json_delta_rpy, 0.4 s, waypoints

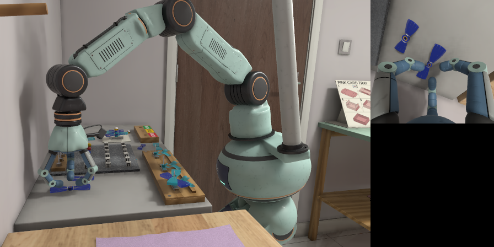R 499 300 17, 0 1 -100, -16 99 1, 33, tips 0 -25 132, 21 12 132, -21 12 132. Base. Camera 333 1022 314, -15 -97 -19, -99 14 4

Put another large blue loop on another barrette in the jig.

{"arm": {"position": {"x": 0.1, "y": -0.6, "z": -18.8}, "rotation": {"roll": 0.0, "pitch": 0.0, "yaw": -0.5}, "thumb": {"thumb_x": 0.0, "thumb_y": -0.1, "thumb_z": -0.4}, "index": {"index_x": 0.8, "index_y": -0.1, "index_z": -0.1}, "middle": {"middle_x": -0.6, "middle_y": 0.2, "middle_z": 0.8}}, "base": {"forward": -0.2, "left": 0.0, "turn_left": 0.0}}
